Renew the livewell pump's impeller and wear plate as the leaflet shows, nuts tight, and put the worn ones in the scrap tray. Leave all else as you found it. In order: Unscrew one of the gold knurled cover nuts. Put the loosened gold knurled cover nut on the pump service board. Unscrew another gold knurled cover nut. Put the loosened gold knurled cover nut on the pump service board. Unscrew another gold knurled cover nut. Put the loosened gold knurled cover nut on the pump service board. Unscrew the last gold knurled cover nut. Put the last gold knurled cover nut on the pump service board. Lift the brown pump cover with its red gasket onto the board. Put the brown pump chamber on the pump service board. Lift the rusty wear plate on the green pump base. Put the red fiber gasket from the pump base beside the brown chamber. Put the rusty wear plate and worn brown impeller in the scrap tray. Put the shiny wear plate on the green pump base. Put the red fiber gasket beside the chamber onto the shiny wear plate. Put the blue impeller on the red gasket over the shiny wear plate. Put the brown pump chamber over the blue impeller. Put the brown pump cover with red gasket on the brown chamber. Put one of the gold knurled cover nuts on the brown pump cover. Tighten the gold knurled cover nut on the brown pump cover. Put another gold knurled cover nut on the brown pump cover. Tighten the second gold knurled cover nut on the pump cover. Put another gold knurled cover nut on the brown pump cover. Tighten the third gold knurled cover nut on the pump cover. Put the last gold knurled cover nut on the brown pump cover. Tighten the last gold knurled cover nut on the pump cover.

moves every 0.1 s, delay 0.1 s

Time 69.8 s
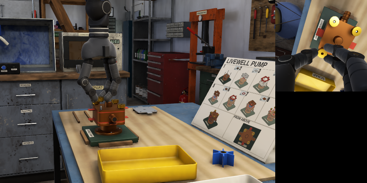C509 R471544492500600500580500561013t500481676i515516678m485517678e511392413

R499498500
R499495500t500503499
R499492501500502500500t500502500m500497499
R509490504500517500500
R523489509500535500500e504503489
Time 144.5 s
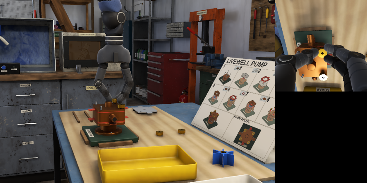C509 R479550517500600500591500541012t500482676i515516677m485517678e499389437

R500498501500486500500
hold
hold
hold
R499498502500504499500t500503499i500499500m500498499
R499499502500521499500t500499500i500501500m500501500
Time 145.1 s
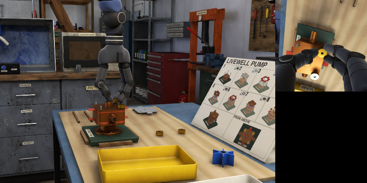C509 R480550517499600500586501551012t500482677i515516677m485517677e498388437

R499499502500540500500t500498500i500502500m500502500e511510496
R499499502501549500500t500497500i500504500m500503500
R499499502500551500500t500497500i500505500m500504500
R499499501500550500500t500495500i500506501m500505500e514514495
R499499501500549499500
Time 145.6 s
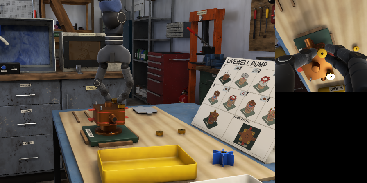C509 R480550518499600500597501477021t500478677i515520677m485522678e505394435

R499499501500549499500i500503501m500502500
R500499501500550500500e513514495
R500499500500550500500
R499499500500550500500i500501500e511514496
R499499500500550500500
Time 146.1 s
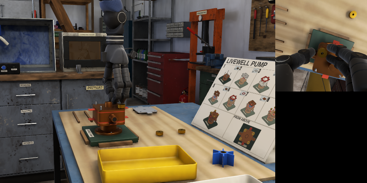C509 R480550518500600500538500408027t500474677i515523678m485524678e511401432

R500499500500549500500e511514496
R499499500500549500500
R499500500500549500500
R499500500500548500500e509514497
R499499500500547500500
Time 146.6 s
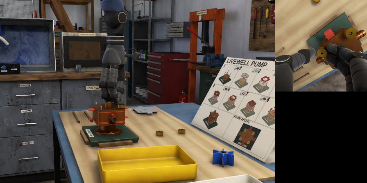C509 R481550518499600500449500414028t500474677i515524678m485524678e517408430

R498499499500547499500
R499499499500547500500e507512498
R499499499500547500500
R498499500500547500500
R498499500499547500500e508514498
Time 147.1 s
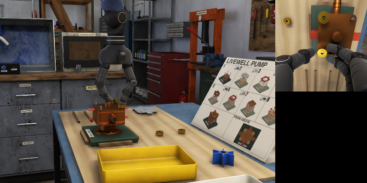C509 R481550517500600501401500487028t500474677i515524678m485524678e521414428

R498499500500547500500
R498499499500548500500e507512497
R498499499500548500500
R498499500500547500500e506512499
R497500501500547500500
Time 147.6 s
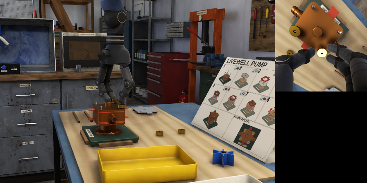C509 R480550517500600500428500570028t500474677i515524678m485524678e524420427

R498499501500547500500e505512499
R498499500500547500500
R498499500500547500500e506512498
R497499500500548500500
R497499501500548500500e505511499
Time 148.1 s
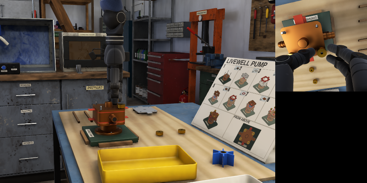C509 R480550517500600500510500600028t500474677i515524678m485524678e527426426

R498500501500538500500
R498499501500519500500
hold
hold
Rt500504500i500497500m500497500
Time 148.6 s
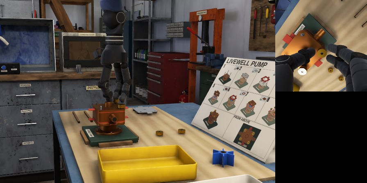C509 R480550517499600500551500586027t500474677i515524678m485524678e528429426

Rt500505500i500495500m500495500
Rt500506500
Rt500505500i500495500m500495500
Rt500502500i500495500m500495500
Ri500501500m500501500
Rt500504498i500499499m500499499
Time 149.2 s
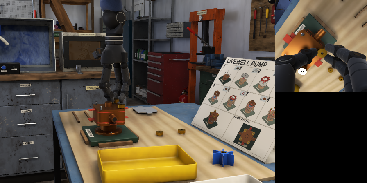C509 R480550517499600500551500586015t500480677i515517678m485518678e528428426

R499499500500497499500t500507497i500498498m500497498
R499499500500481499500t500509496i500496498m500495498
R500499501500463500500t500508497e497493500
R500498501500454500500
R500498501500452500500e496490499
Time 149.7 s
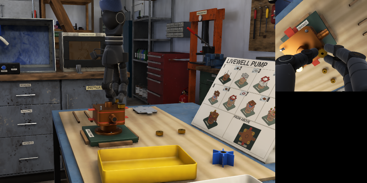C509 R480550517500600500516500599013t500482676i515516676m485517677e527426426

R500499501500452500500i500498500
R500498502500452500500e495490501
R500498502500452500500
R499498502500452500500
R499498502500452500500e494490502
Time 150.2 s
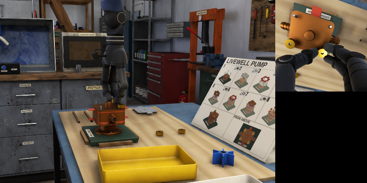C509 R481550517499600500432500574012t500482676i515516677m485517677e524420427

R499498502500452499500
R498498502500452499500e494489502
R498498502500452500500
R498498502500453500500e494489502
R498499502500452500500
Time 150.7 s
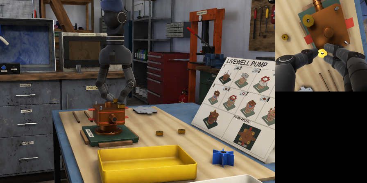C509 R481550517500600500400500493012t500482676i515516677m485517677e520413428

R497498502500452500500e493489503
R497498502500453500500
R497499502500452500500e493490503
R497498501500452500500
R497498501500452500500e492489503
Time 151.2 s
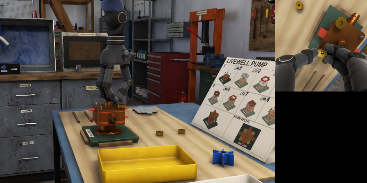C509 R481550518500600500444500417012t500482676i515516677m485517677e516407430

R497499500500451500500
R497498500500451500500i500496499e491489504
R497499500500451500500
R497499500500450500500e491489504
R498498500500450500500
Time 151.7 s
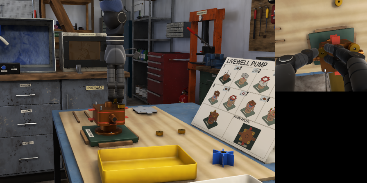C509 R480550518500600500533500405012t500482676i515516677m485517677e510400433

R498498500500451500500
R498498500500451500500e489489504
R498499500500451500500
R498498499500450500500
R499498499500450500500e489488505
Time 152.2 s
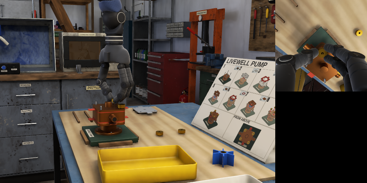C509 R479550518500600500596500471012t500482676i515516677m485518677e504394435

R499499500500451500500
R499498500500451499500
R500498500500460500500e490492504
R500499501500479500500
hold
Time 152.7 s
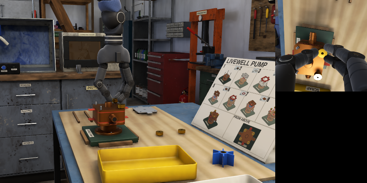C509 R479550517500600500586500550012t500482676i515516677m485517677e498388437

hold
R499498501t500505499i500498499
R499498501500504500500t500502500i500499500m500499500
R499499502500521500500t500499500i500501500m500501500
R499499502500540500500t500498499i500502500m500502500
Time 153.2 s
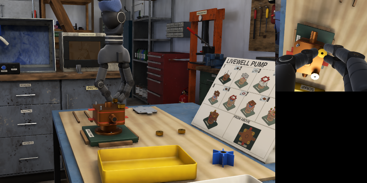C509 R480550517500600500589500547013t500481677i515516677m485518677e499389437

R499499502500549500500t500497499i500504500m500503500e514513495
R499499501500550500500t500497500i500505500m500504500
R499499501500550499500t500496500i500507500m500505500
R499499501500549499500e513514496
R499499501500549500500m500502500
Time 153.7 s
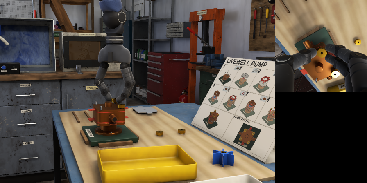C509 R480550518500600500591500459024t500476676i515522677m485523677e506396434

R499499501500550500500i500501501e512513496
R499500501500550500500
R500499501500549500500m500500501e511513496
R500499500500549500500
R500499499500549499500
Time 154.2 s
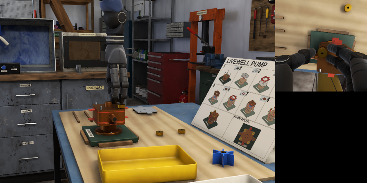C509 R480550518499600500520500402027t500475676i515524678m485525678e513402431

R499499500500549499500e510514497
R498500500500549500500
R499499500500548500500e509513496
R499499499500547500500
R499499500500547500500e508512497
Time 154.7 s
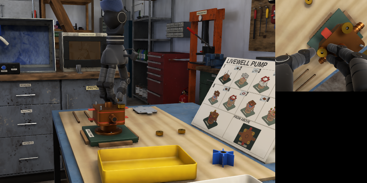C509 R481550518500600500434500425027t500475676i515524678m485525678e518409429

R499499500500548500500
R498499499500547500500
R498500499500547500500e508513497
R499500500500547500500
R498499500500547500500e507512498
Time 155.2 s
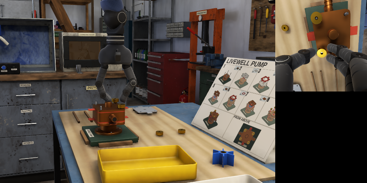C509 R481550517500600500400500505027t500475676i515524678m485525678e522416427

R498499499500547500500
R497499500500547500500e506512498
R497499500500547500500
R498499500500548500500e506512499
R498499500500548500500
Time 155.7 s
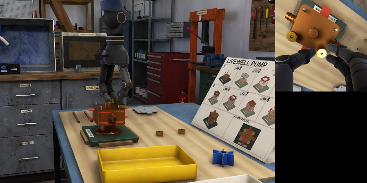C509 R480550517500600500442500581027t500475676i515524678m485525678e525422426

R498499501500547500500
R498500500500547500500e505512499
R498499501500547500500
R497499501500547500500e504511500
R498499501500538500500
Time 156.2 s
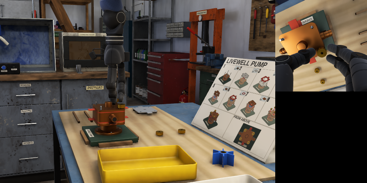C509 R480550517500600500527500596027t500475676i515524678m485525678e528427426

R498499501500519500500
hold
hold
Rt500502501i500496500m500496500
Rt500504501i500495500m500494500
Rt500504500i500495500m500494500
